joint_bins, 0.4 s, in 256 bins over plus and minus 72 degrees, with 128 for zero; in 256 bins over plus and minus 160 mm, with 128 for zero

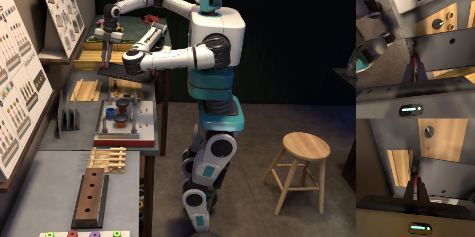R joints 104 37 -106 89 102 -70 -35, 543 -148 139, 13 18 -98, -99 9 -11, 10. L joints 79 2 -83 111 72 -87 11, 303 -127 113, 8 -27 -96, 99 -9 11, 10. Torso joints 394. Base. Camera 219 1464 806, -3 -86 -51, -100 0 7

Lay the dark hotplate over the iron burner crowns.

134 124 129 133 127 125 165 0 130 155 139 143 148 125 90 0 128 128 128 128
